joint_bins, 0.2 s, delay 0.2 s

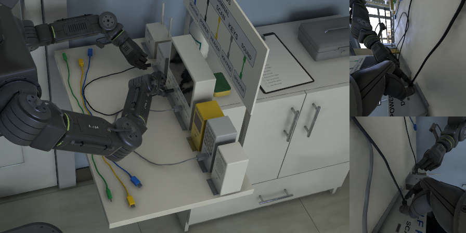R joints 51 1 -77 61 21 -30 -22, 608 130 898, 70 -7 -71, 10 99 0, 9, tips 13 24 105, 13 55 105, 6 36 59, -8 34 52, -18 33 47. L joints 23 32 -13 71 83 -60 -125, 596 279 895, 70 -7 -71, 10 99 0, 2, tips 13 -29 104, 13 -50 106, 5 -37 56, -8 -35 50, -18 -34 44. Torso joints 826. Base. Camera -84 -1143 2263, 35 60 -72, 90 -42 9

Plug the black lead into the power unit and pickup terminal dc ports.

124 132 129 145 121 117 133 54 128 129 128 128 127 128 128 128 129 128 128 130 128 128 129 129 128 128 127 128 128 128 0 128 128 128 128 128 128 128 128 128 128 128 128 128 128 128 128 128 128 128
